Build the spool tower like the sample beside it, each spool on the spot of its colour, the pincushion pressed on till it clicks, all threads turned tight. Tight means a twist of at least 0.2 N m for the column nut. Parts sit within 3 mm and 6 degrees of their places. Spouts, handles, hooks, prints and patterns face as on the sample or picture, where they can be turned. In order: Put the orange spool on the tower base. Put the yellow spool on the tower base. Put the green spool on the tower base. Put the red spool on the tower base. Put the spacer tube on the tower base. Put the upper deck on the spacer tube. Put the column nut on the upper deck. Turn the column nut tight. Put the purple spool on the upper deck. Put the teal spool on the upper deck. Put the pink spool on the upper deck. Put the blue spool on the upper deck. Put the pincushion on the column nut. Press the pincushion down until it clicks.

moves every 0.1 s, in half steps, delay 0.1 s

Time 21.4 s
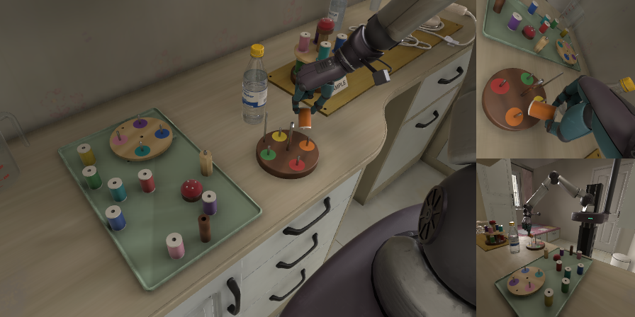C547 R542633413490599513401492488011t515529624i515565625m506545563r490543556l478542551e577519355

R522488476545484512500
R521490478545484512500
R521492478545484512500e593516449
R519494477545484512500e601528446
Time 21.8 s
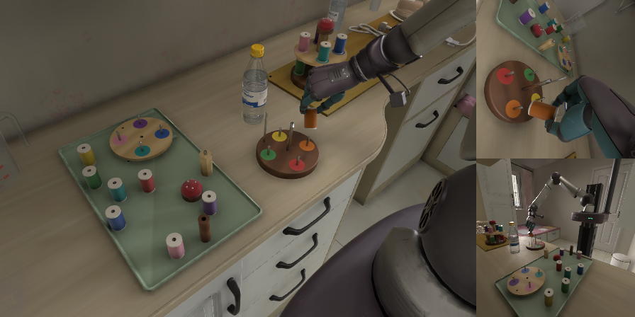C547 R545631410482592536403490478011t515529624i515565625m506545563r490543556l478542551e589517348

R514498473545484512500e622552434
R506498472545484510500e641582420
R500502472546484508500e648612406
R498500476546484508500e637634399
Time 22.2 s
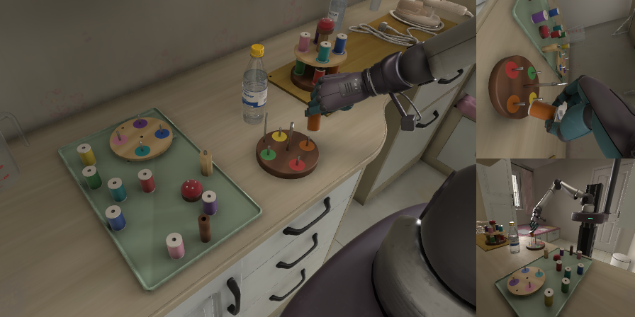C547 R547631407473579555406491466011t515529624i515565625m506545563r490543556l478542551e607524338

R498500478548486509500e617644398
R496500482544488508500e590644407
R496502482540490508500e568636414
R495508485530492507500e543614435
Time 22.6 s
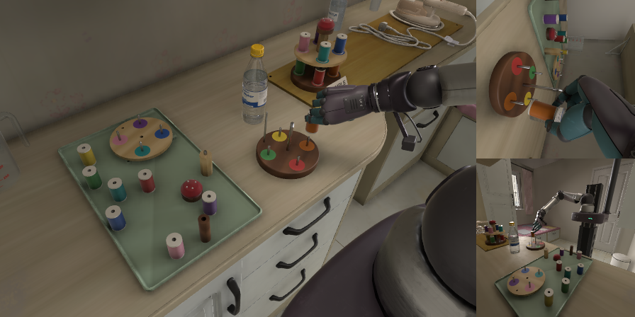C547 R546631404464562570410496458011t515529624i515565625m506545563r490543556l478542551e627545323

R494518487519494505500e523586460
R492522493e511554483
R493516495e504526495
Re500510500
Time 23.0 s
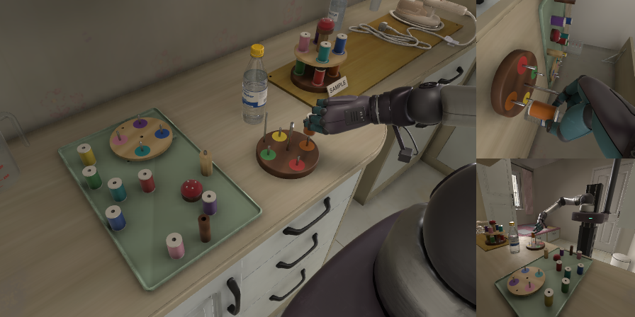C547 R546633403461553575411499454011t515529624i515565625m506545563r490543556l478542551e633561314

hold
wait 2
R499500497501500498500
R501502498
R500504500499500497500
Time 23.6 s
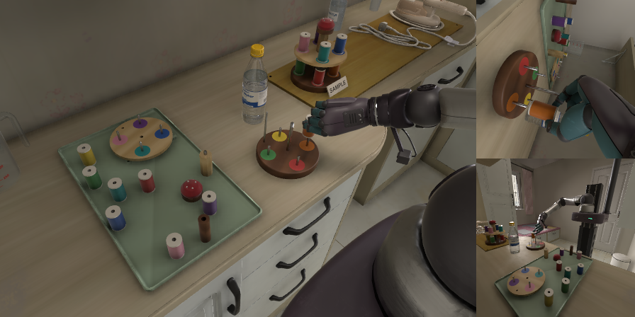C547 R545633403461553575411499454011t515529624i515565625m506545563r490543556l478542551e633562314

R502508501499500497500
R500512500
R500514500
R499516497
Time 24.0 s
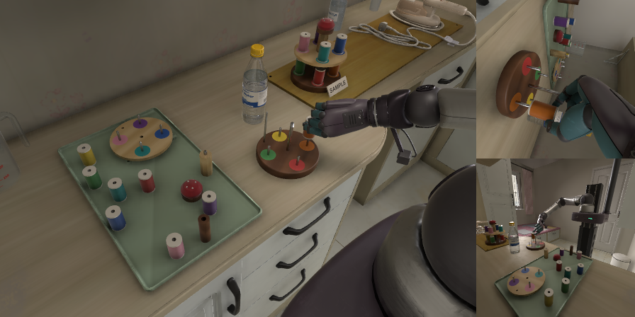C547 R546635403461553575411500454011t515529624i515565625m506545563r490543556l478542551e633562315

R499520497e504550484
R499528497e502564484
R498534499e502562484
R500536500e496552492
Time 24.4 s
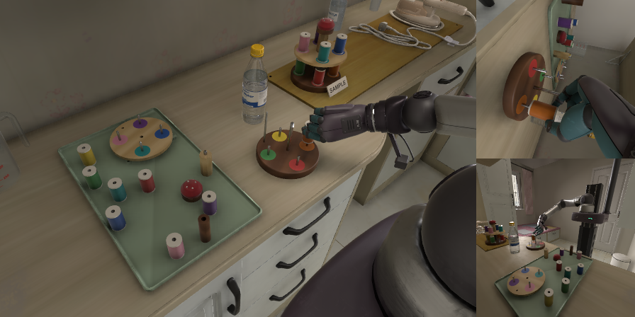C547 R546639403461553575411500454011t515529624i515565625m506545563r490543556l478542551e633568313

R498530499
hold
hold
hold
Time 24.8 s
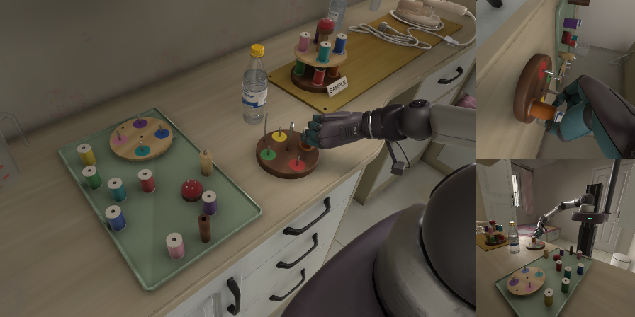C547 R546643403461553575411500454011t515529624i515565625m506545563r490543556l478542551e633575312

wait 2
Rt502512497i502488497
Rt501504499i501496499
Rt500499500i500501500
Rt500497500i500503500
Rt500495500i500505500
Rt500492500i500508500m500499505r500500503l500498504
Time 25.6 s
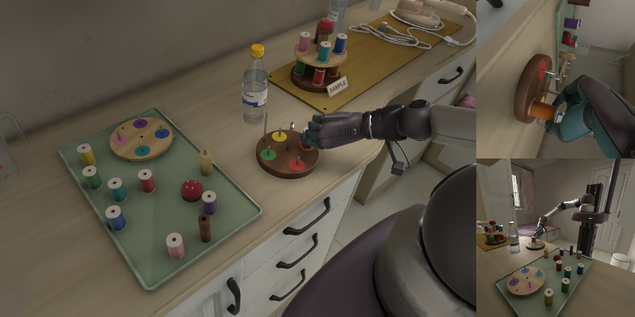C547 R546643403461553575411500454014t514527624i515567625m506545563r490543556l478542551e632575312

Ri500506500m500498507r500499504l500499503
Rm500498508r500498507l501498506
Rt501499500m500500506r500499504l501500503
Rm500501504r499500504l500500503
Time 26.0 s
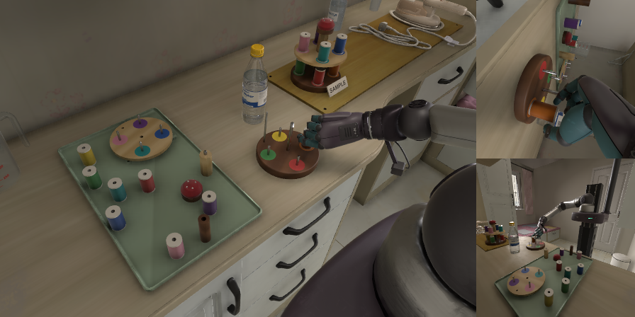C547 R546643403461554575411500454024t514520624i515574625m506543569r490541560l478540554e632575312

Rm500501503r500500502l500500502
Rr500500502
R499496497r500500502
R501486496r500500502l500500501
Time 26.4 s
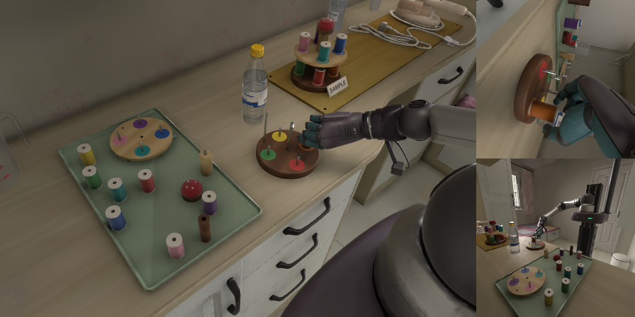C547 R546643403461553575411500454024t515520624i515574625m506544574r490541564l478540558e632575312

R502472494r500499501
R503454492495504496500r500499501
R501442492488510493500
R497438490476516489500l501499501
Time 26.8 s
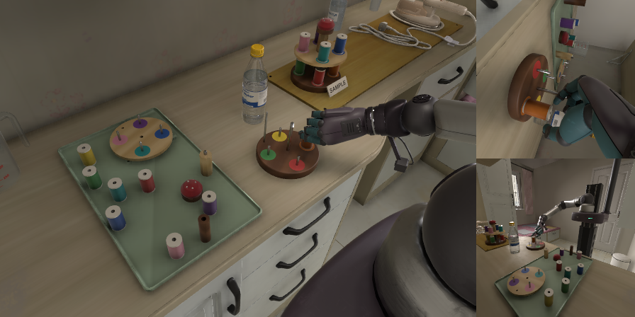C547 R546639402463555575411500455024t515520624i515574625m506544574r490540566l478540559e633572312

R493440491471522487500
R492444493466524488500
R492446493466526488500
R493450495466524489500
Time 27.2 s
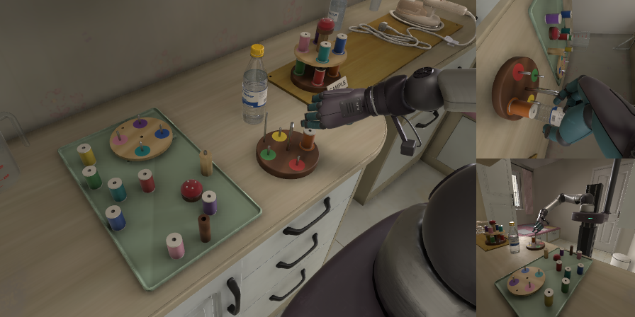C547 R546630401475568568406500466024t515520624i515574625m506544574r490540566l479539560e631552316

R493454495469522491500
R495466496475516493500
R497474497482512496500
hold
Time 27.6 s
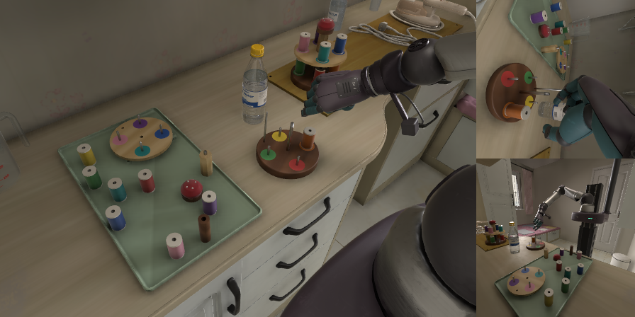C547 R546624400486580558403500477024t515520624i515574625m506544574r490540566l479539560e624532321

R499492497
hold
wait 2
Rt500499501i500502501m500500501
Rt500492502i501509502m499501512
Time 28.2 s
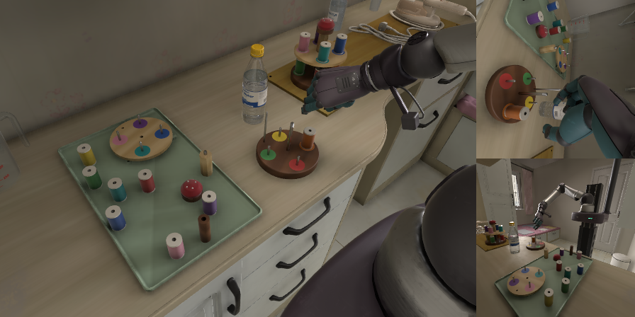C547 R546622400488582556402500479025t515519624i515574625m506544574r490540566l479539560e622528322

Rt500481501i504520501m498513534
Rt500474499i507525499m499543547
Rt500476497i506521497m500557537
Ri505512497m502545516
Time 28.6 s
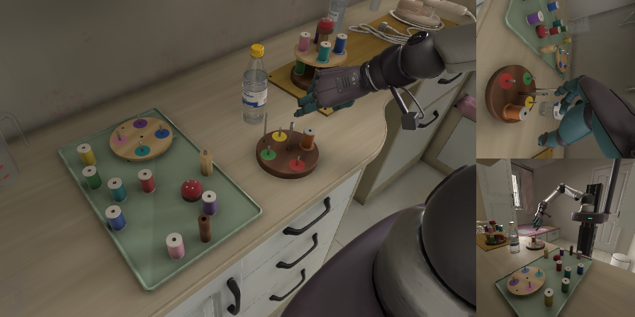C547 R546622400487582556402500479070t515498625i520598626m504567618r490540566l479539560e622528322

Rm502527502
Rm501511500
hold
hold
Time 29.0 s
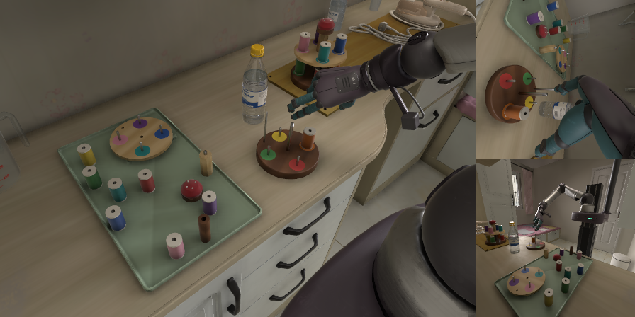C547 R546622400487582556402500479096t515488623i523602626m507606625r490540566l479539560e622528322

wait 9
R488500498498504499500t500506502i500499500m500496500
R474500497496510499500t500517502i500491500m500488500
R446500495494520500500t500516501m500488500
R424500493490530498500m500488500
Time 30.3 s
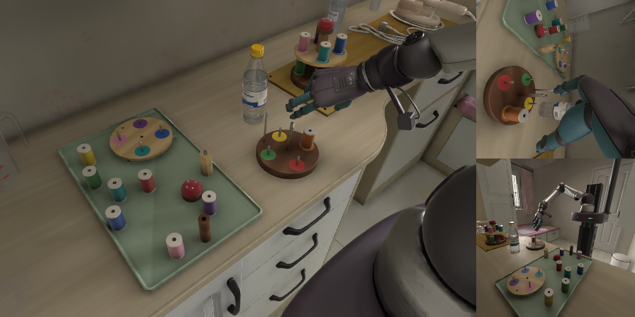C547 R543623400489582556402500482084t515498625i523595627m506599625r490540566l479539560e621528323

R401500491487538500500t500507499i501493499m500488500
R390500491485544499500t500513500i501490500m500488500
R386502492485546501500i500490500m500488500
R384500491485546501500t500505500i500489500m500494500
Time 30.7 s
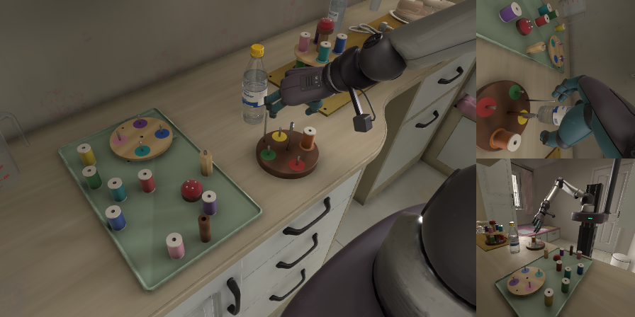C547 R529623399501586550400499502058t515512625i524585626m506584625r490540566l479539560e609519332

R384500491486546503500t500502500i500496500m500495500
R384500491485546505500t500502500i500495500m500496500e355458557
R385500489487546506500i500499500r500500499l500500499e357468547
R386500490487546506500i500498500r500500499l500501500e356476538
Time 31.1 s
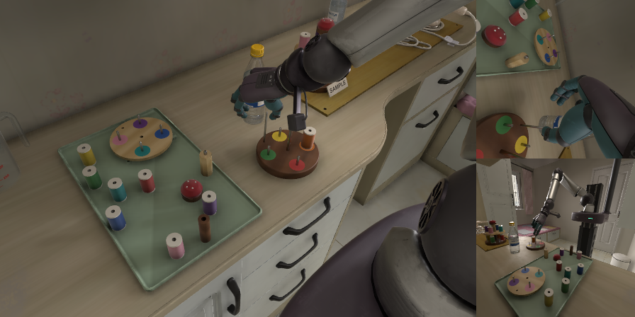C547 R510624397511591541404499528046t515516625i524577626m506577625r490540566l479539560e587510344

R386500490487546506500t500505499i500496499m500497499l500500499e357480530
R386500492486546508500t500501500i500499500m500500499r500500501l500500501
R386500492488548510500m500501500
R386500492488548510500i500501500
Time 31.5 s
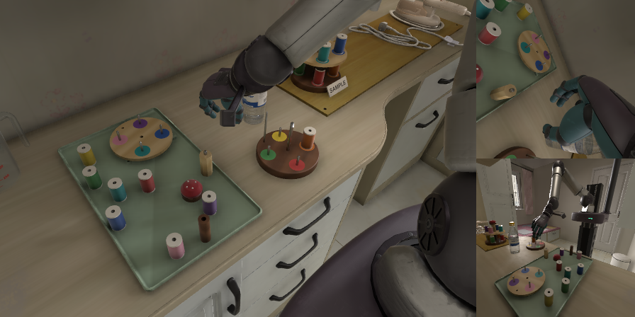C547 R492624396516594530414498552041t515519624i524575625m506575625r490540566l479539560e564506350

R386500492490546511500t500499500e389516512
R388502493490546511500r500500499e399526514
R388502491491546512500e407534515
R388502491491546514500e410538513
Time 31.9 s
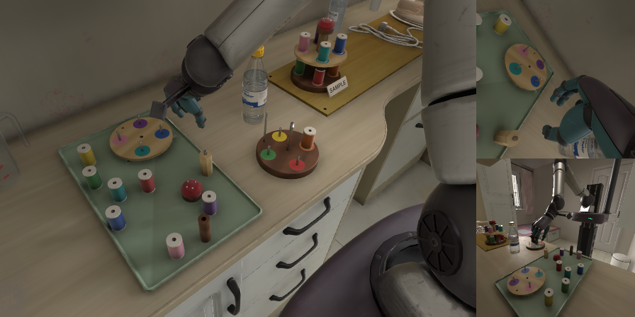C547 R474625395517596520431497572043t515518624i524575625m506576625r490540566l479539560e545508352

R388502491493546514500e412544512
R388502491493546514500e413548510
R391502489493546514500
R390502491494546515500
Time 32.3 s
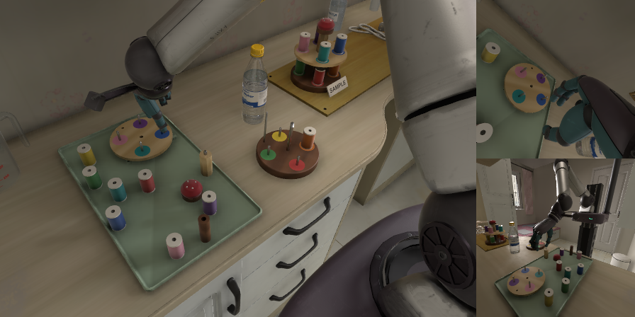C547 R455625393514598511452497588043t515518624i524575625m506576625r490540566l479539560e531514354

R390502491496546516500
R388506491496546516500
R384514491497546514500
R379528492495544513500
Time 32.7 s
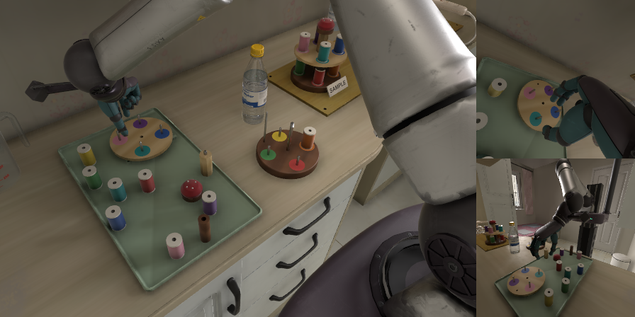C547 R437626392508600505476497597043t515518624i524575625m506576625r490540566l479539560e516523354

R382540495496540511500
R392550498494534511500
R416544501495526509500
R442534502498518506500
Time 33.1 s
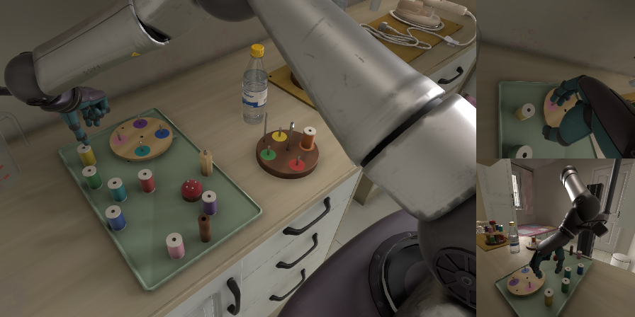C547 R418633391502600501498499600043t515518624i524575625m506576625r490540566l479539560e499538350

R470518502499510504500
R487508500
hold
hold
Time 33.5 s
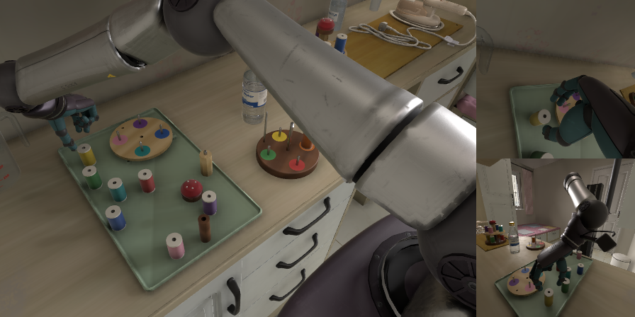C547 R412636391501600500505500600043t515518624i524575625m506576625r490540566l479539560e492547346

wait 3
R504498501
hold
hold
R506506500
R506518500
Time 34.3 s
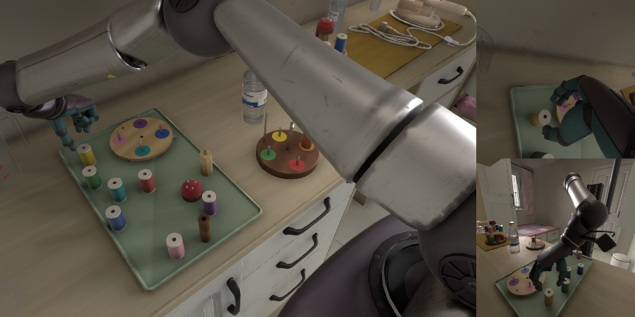C547 R412636391500600500505500600043t515518624i524575625m506576625r490540566l479539560e492547346

R508536501
R508550501t500506500i500494500m500494500
R506548500t500512500i500488500m500488500
R504540500t500512500i500488500m500488500
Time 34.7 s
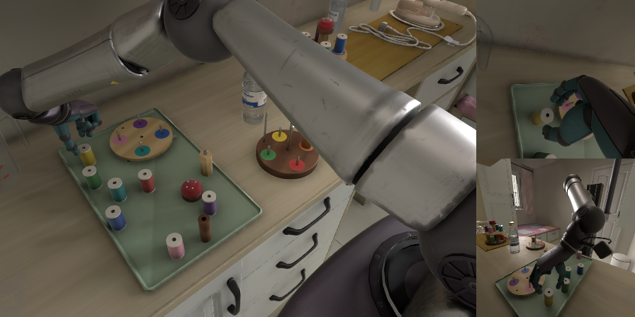C547 R412641392500600500505500600041t515519624i524574625m506575625r490540566l479539560e492550347

R502522501t500505500i500495500m500495500l500500499
Rt501505499i499498499m500498499
Rt502511497i499495498m500497498r500500497l501500497
Rt502516495i499493498m499494497
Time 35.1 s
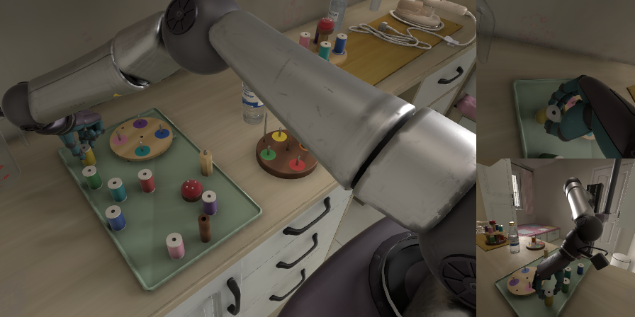C547 R413646392500600500504500600023t515527625i524566625m506565625r490540566l478539559e491553346

Ri499492498r500500497l501501497
Rt501510498i499493499m500496499r500500497l501501497
R506492500t501509498r500500497
R513480500i499492498r500500497l500500498
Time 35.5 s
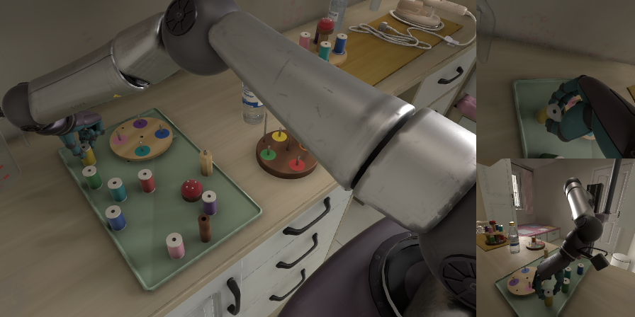C547 R413646392500600500504500600020t515530624i524566625m506564624r490540562l479540556e491553346

R532464505i499493498r500500497l500500498
R560446510500502500500l500500498
R590438516500506500500r500501498l500501498
R616436520500508500500l500501498
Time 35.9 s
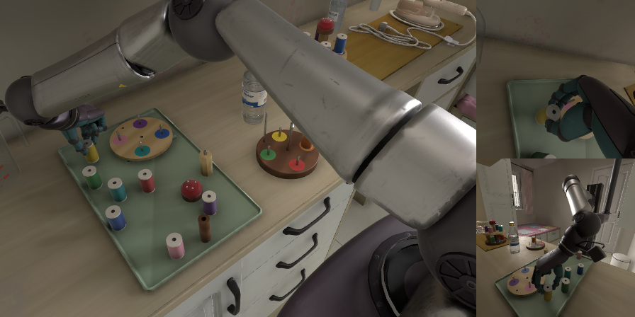C547 R416642392500600500505500600020t515529624i524565625m506564625r490540559l479540553e494548349

R630440523500508500500
R638442524500508500500t502512497i499492498m500496499r499501499l500501499
R640446524500510500500t502514496m500495498
R640448524500510500500t502516495i499491497m500494498r500501499
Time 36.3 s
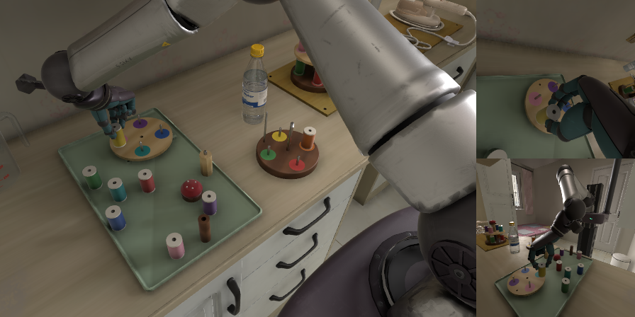C547 R435633396500600500509500600020t515529624i524565625m506564625r490541557l478541551e509532354

R641448522498510499500r500501499
R641448522498508499500t502516495i498489497m499493498r500502499e604430500
R641448522498508499500t502514496i498490497
R640448524500508500500t501511497i498492498m500495498
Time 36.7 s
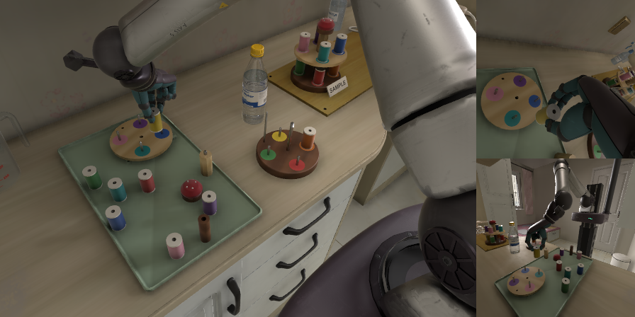C547 R458624400500600500514500599020t515530624i524565625m506564625r490542556l478542551e525519355

R638448524500510500500
R638448524501510498500
R638448524499510497500m500496499
R638448524498510499500
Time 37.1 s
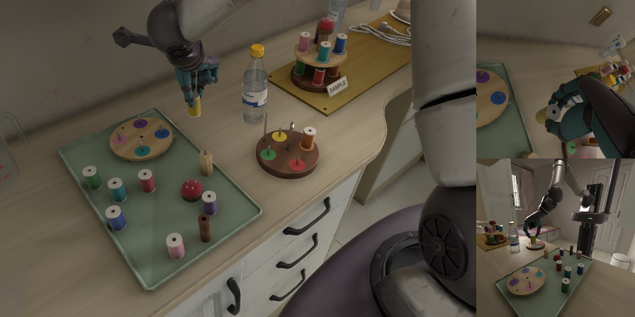C547 R480616404500600500519500598020t515529624i524565625m506563625r490543556l478542551e542508352

R641450522500510500500
R641452522500510500500e585454450
R641468522500508500500
R638494524500508500500
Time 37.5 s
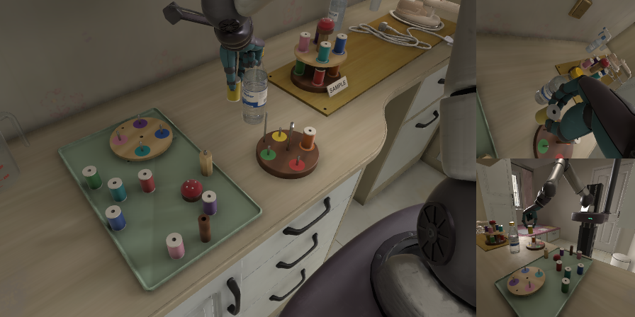C547 R502608408500600500525500597020t515529624i524565625m506564625r490543556l478542551e555499344

R625534521500508500500
R603578517
R573608510501506498500t502512497i499491498m500495498
R547622505e511570564
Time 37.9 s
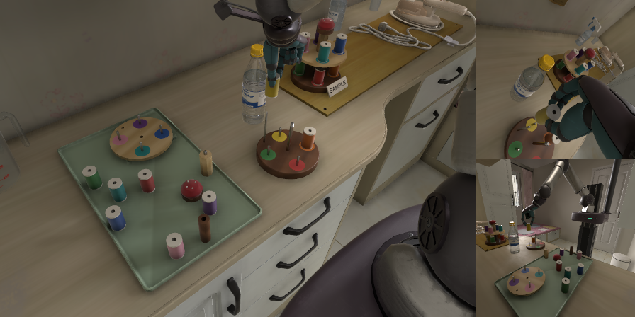C547 R523611412500600500529500596020t515529624i524565625m506564625r490543556l478542551e565498341

R525612501
R511588500500500500500
R505558498t502512497
hold
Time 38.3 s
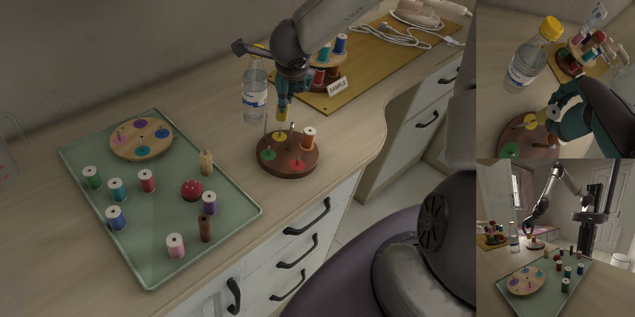C547 R529629413501600500530500595020t515529624i524565626m507563625r490543556l478542551e566509351

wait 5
R499498497
hold
hold
R498504499
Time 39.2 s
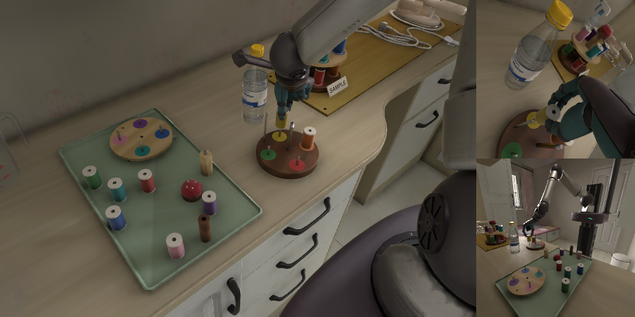C547 R529633412500600500530500595020t515529624i524565626m507563625r490543556l478542551e566511353

R498510499
R498516499
R501520498
R501526496
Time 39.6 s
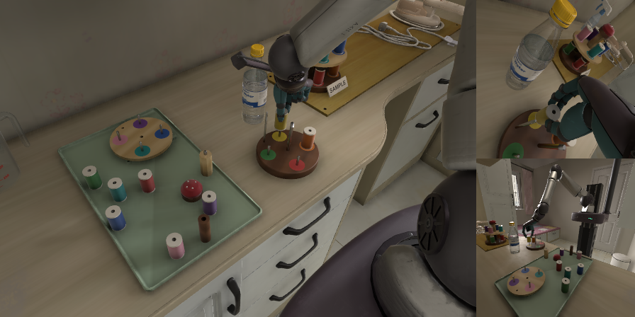C547 R528635413500600500530500595020t515529624i524565626m507563625r490543556l478542551e566512354

R501534496
R501536496
R501534496
R501522498
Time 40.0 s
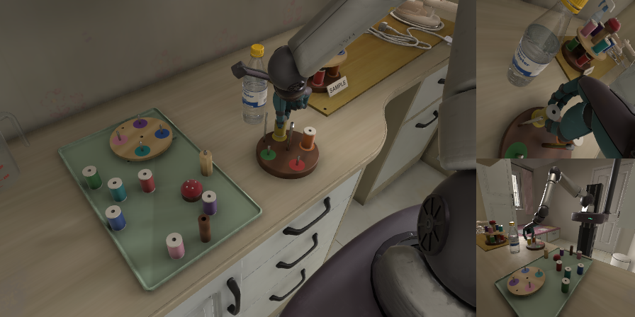C547 R529640412501600500530500595020t515529624i524565626m507563625r490543556l478542551e565516356

hold
hold
hold
Rt501510498i499493498m500497499
R499496497t500503499i500498499m500499499
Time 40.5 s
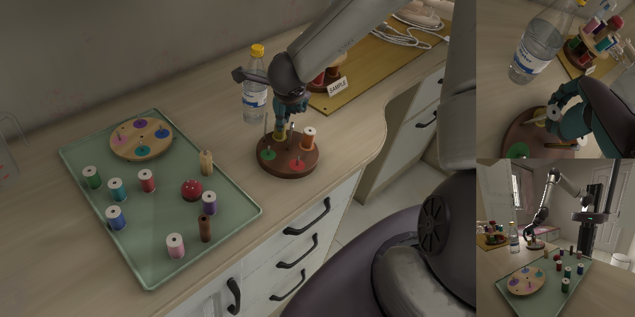C547 R529642412500600500530500595020t515529624i524564626m507563625r490543556l478542551e565518358

R499484497t500499500i500501500m500501500
R499466497t500497500i500504500m500503500e506478485
R499434497t500495500i500505500m500505500e507454469
R493404495t500499500i500503500m500503500r500499502l500499501e505434453
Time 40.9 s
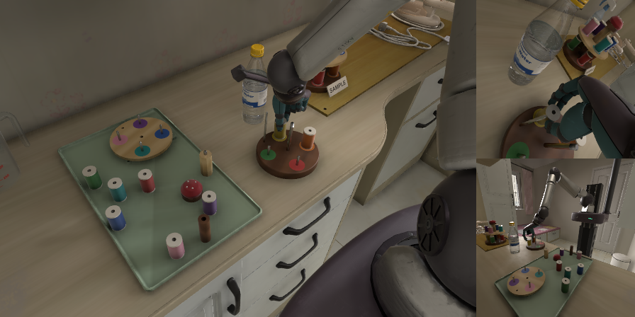C547 R528641412500600500530500595024t515527624i524566626m507564625r490543556l478542551e565517357

R476386489t500492500i500508500m500509501r500497503l501498503
R454386481i499507500m500508501r500498506l501498505
R422424469r500500504l500500504
R391468460r500500503l500500502
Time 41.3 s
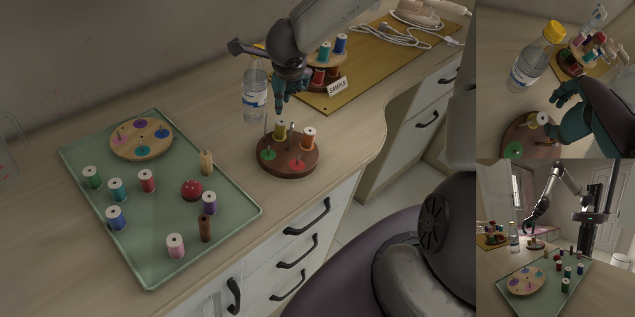C547 R526625411500600500530500595039t514520624i524574626m507573625r490541559l479540554e565506349

R372504453r500500502l500500502
R363518449t501500500r500500502e422532533
R364522447r500500502l500500502
R364522447r500500502l500500502
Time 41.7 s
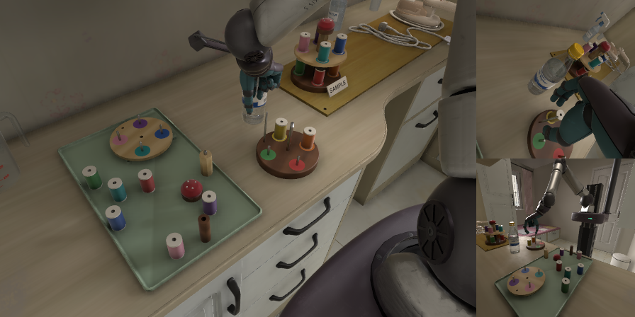C547 R507622405500600500530500595043t515517624i523576626m507575626r490541563l478540557e554505350

R361522449r500500502
R361522449
R361522449r500499501
R363522449
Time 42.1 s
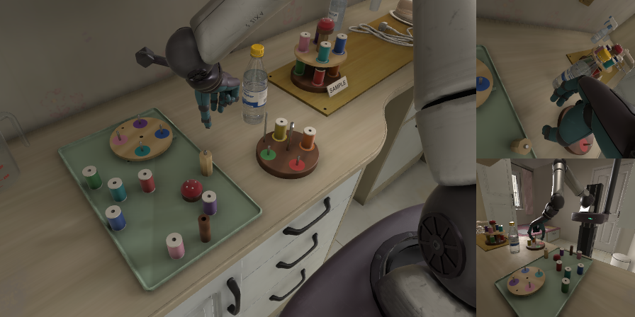C547 R485625397500600500530500595043t515518624i523576626m507575626r490541565l478540559e540512354

R364522447e399558507
R364522447
R364522447
R363522449
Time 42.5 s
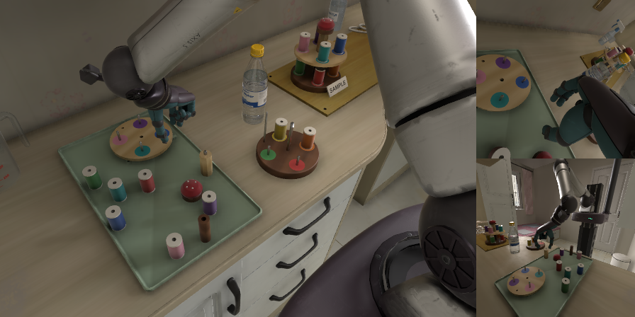C547 R462629389501600500530500595043t515518624i523576626m507575626r490540566l478540559e523520355

R363522449
R365522450
R371522452
R381520454
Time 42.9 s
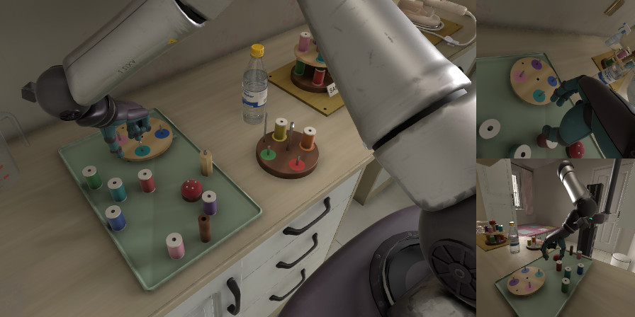C547 R440633381501600500530500595043t515518624i523576626m507575626r490540566l478540559e506530352

R405514463
R433510473
R462504486
hold
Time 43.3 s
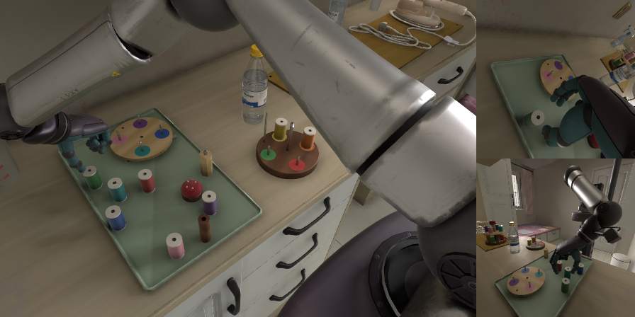C547 R423636374501600500530500595043t515518624i523576626m507575626r490540566l478540559e493540345

R496498499
hold
hold
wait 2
R504498501
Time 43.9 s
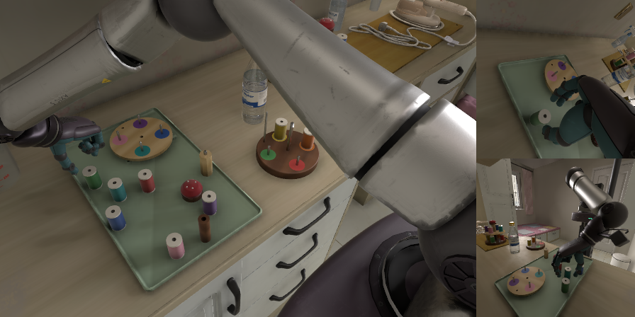C547 R420636374500600500530500595043t515518624i523576626m507575626r490540566l478540559e492541344

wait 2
R506508500
R506520500
R506538500
R506550500t500506500i500494500m500493500
R504548500t500512500i500488500m500487500
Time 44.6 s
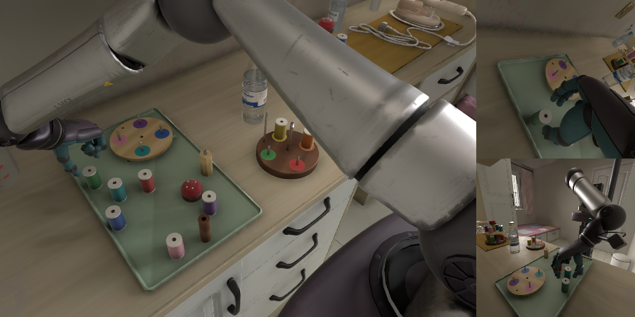C547 R421639374500600500530500595043t515518624i523576626m507575626r490540566l478540559e492542345

R504538500t500512500i500488500m500487500
R503522499t500510500i500494500m500494500
Rt500499500i500497500
Rt501506498i500496499m499496498r500500499l501500500
